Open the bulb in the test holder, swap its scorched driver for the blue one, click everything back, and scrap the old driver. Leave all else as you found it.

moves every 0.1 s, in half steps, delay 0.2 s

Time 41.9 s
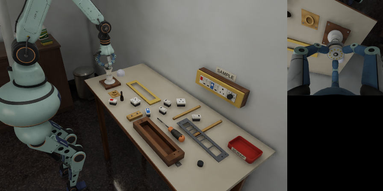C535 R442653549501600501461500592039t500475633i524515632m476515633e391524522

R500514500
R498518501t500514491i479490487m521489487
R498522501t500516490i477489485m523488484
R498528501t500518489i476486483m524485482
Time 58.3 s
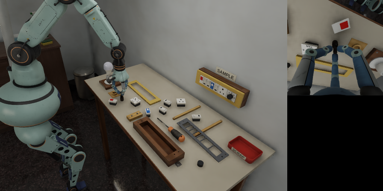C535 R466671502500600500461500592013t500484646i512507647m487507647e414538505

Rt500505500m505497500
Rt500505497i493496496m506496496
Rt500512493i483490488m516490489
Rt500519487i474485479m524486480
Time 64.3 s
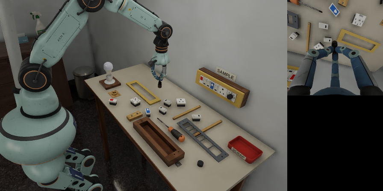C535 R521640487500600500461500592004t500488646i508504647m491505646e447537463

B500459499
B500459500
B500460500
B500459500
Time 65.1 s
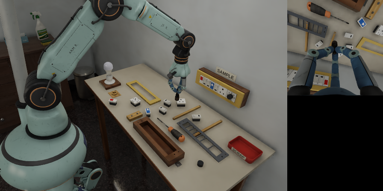C535 R540640457500600500461500592004t500488646i508504646m491505646e466537433

B500460500
B500460500
B500460500
B500461500
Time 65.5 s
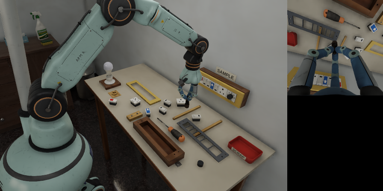C535 R550640443500600500461500592004t500488646i508504646m491505646e476537419

B500462500
B500463500
B500463500
B500464500
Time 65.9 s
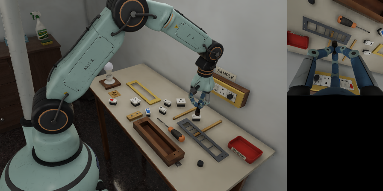C535 R559640428500600500461500592004t500488646i508504646m491505646e485537404

B500465500
B500466500
B500466500
B500467500
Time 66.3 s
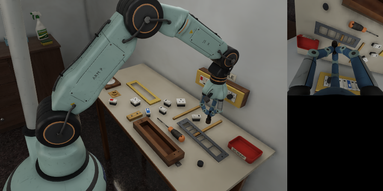C535 R567640415500600500461500592004t500488646i508504646m491505646e494537391

B500469500
B500470500
Ri475485479m522485482 B500472500
B500473500
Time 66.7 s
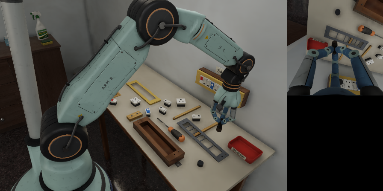C535 R575640403500600500461500592004t500488646i508504646m491505646e501537379

B500474500
B500475500
B500477500
B500478500
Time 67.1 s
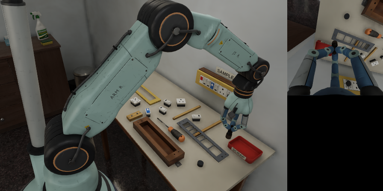C535 R581640393500600500461500592004t500488646i507504646m491505646e508537369

B500480500
B500481500
B500484500
B500485500
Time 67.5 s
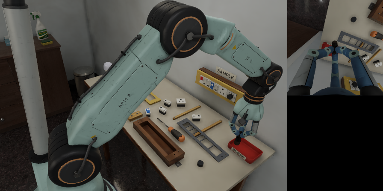C535 R586640386500600500461500592004t500488646i507504646m491505646e513537361

B500487500
B500488500
B500490499
B500491499
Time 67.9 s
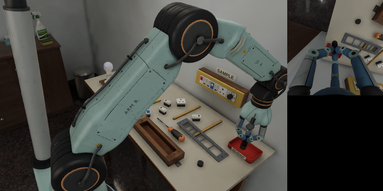C535 R590640380500600500461500592004t500488646i507504646m491505646e517537355

B500493500
B500495501
Ri476484480m523486482
B500499500
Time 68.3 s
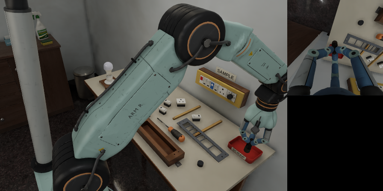C535 R592640377500600500461500592004t500488646i507504646m491505646e519537352

hold
hold
R510510515
R521524537
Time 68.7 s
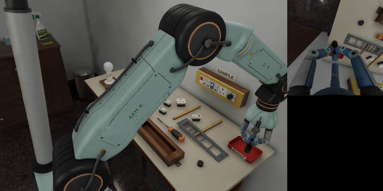C535 R592640377500600500461500592004t500488646i507504646m491505646e519537351

R535538556
R544546570
R547550575
R544550574
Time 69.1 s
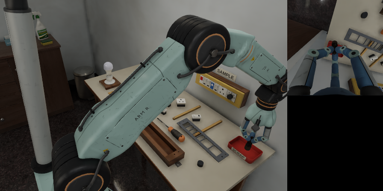C535 R598646386499600499461500592004t500488646i507504646m491505646e524543355

R535540561
R524528544
R513516522
hold
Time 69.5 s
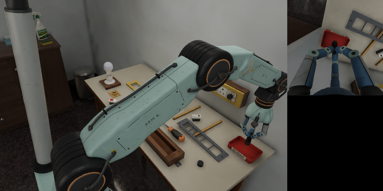C535 R606656400499600499461500592004t500488646i507504646m491505646e533560364

hold
hold
R504514504
R506530508
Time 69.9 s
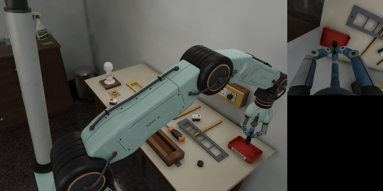C535 R607657402500600500461500592004t500488646i507504646m491505646e534564366

R504544507
R502544504
R500540500
R502528499
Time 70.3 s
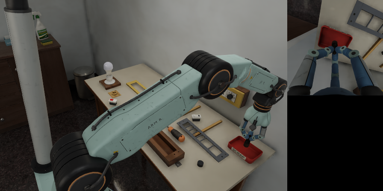C535 R608664403500600500461500592004t500488646i507504646m491505646e536568367

R499520498
R499514498t500516491i482488486m518489488
R500506500t500506497i493495496m506496496
Rt500499500i501500500m499500500
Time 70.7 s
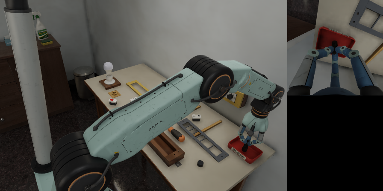C535 R608670403500600500461500592004t500488646i507504646m491505646e537572367

Rt500497500i502501500m497501500
Rt500495500i504502500m496502500
Rt500487500i514508500m488507500
Ri513508500
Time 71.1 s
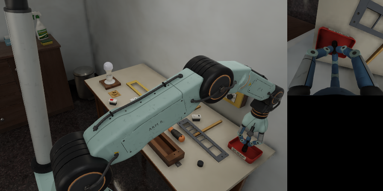C535 R608670403500600500461500592010t500485646i510505647m489506646e537572367

Rt500494500i509506500m492505500
Ri503502500m497502500
hold
hold
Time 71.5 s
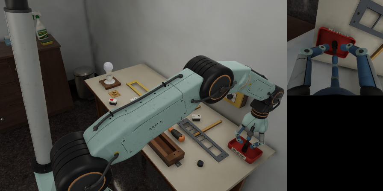C535 R608670403500600500461500592034t500475647i521513647m478512646e537572367

hold
R500484500
R500466500
R496444497
R488426495t500494500i505503500m495503500
R477416489t500486500i512507500m488507500
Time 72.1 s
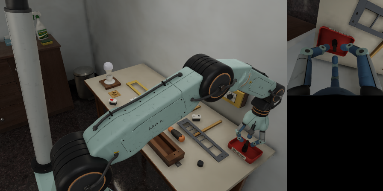C535 R608667403500600500461500592034t500475646i521512647m478512646e537570367

R464414482
R452422475t500492500
R445434472m497502500
R452454475
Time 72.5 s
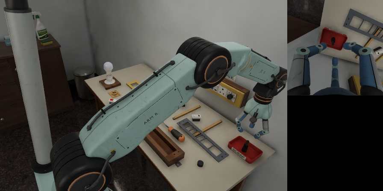C535 R604650401500600500461500592055t500464647i530517647m470517646e530556364

R464470482
R481488489
R494496496
hold
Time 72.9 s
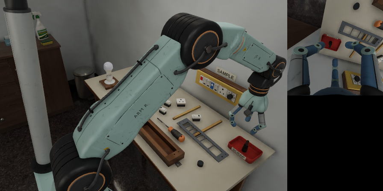C535 R593638396501600500461500592061t500462647i533519647m467519646e521543359

hold
hold
hold
hold
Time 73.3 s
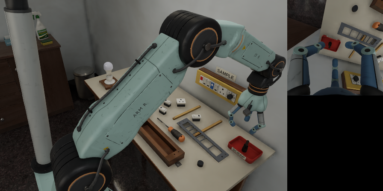C535 R593638395500600500461500592061t500462647i533519647m467519646e521542359

hold
hold
hold
hold
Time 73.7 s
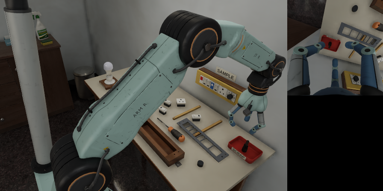C535 R593638395500600500461500592061t500462647i533519647m467519646e521542359

hold
hold
hold
hold
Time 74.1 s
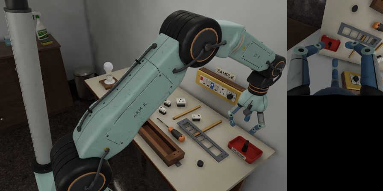C535 R593638395500600500461500592061t500462647i533519647m467519646e521542359

done
